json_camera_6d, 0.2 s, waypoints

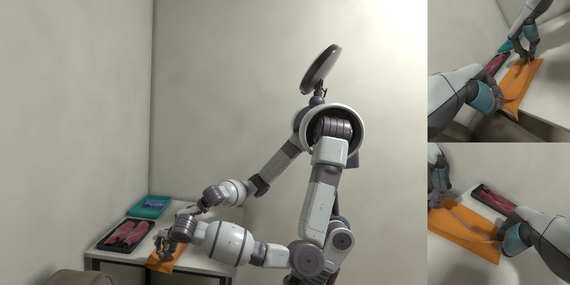R -153 450 1424, -16 97 17, -95 -20 23, 0, tips 21 52 151, 31 66 154, 6 66 153. L -205 475 1225, -20 93 32, 60 37 -71, 0, tips 22 -50 152, 30 -68 154, 6 -66 153. Base. Camera 704, 6 -99 -14
{"right": {"position": [-0.153, 0.450, 1.424], "rotation": [-0.262, 0.125, -0.957, -0.952, -0.198, 0.235], "gripper": 0.000, "thumb": [0.021, 0.052, 0.151], "index": [0.031, 0.066, 0.154], "middle": [0.006, 0.066, 0.153]}, "left": {"position": [-0.205, 0.475, 1.225], "rotation": [0.773, -0.053, 0.632, 0.603, 0.370, -0.707], "gripper": 0.000, "thumb": [0.022, -0.050, 0.152], "index": [0.030, -0.068, 0.154], "middle": [0.006, -0.066, 0.153]}, "base": [0.000, 0.000, 0.000]}

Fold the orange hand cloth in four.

{"right": {"position": [-0.153, 0.453, 1.424], "rotation": [-0.262, 0.125, -0.957, -0.955, -0.179, 0.238], "gripper": 0.000, "thumb": [0.024, 0.070, 0.144], "index": [0.029, 0.052, 0.149], "middle": [0.007, 0.060, 0.151]}, "left": {"position": [-0.203, 0.478, 1.225], "rotation": [0.773, -0.052, 0.632, 0.601, 0.378, -0.704], "gripper": 0.000, "thumb": [0.024, -0.068, 0.144], "index": [0.029, -0.054, 0.148], "middle": [0.006, -0.062, 0.151]}, "base": [0.000, 0.000, 0.000]}
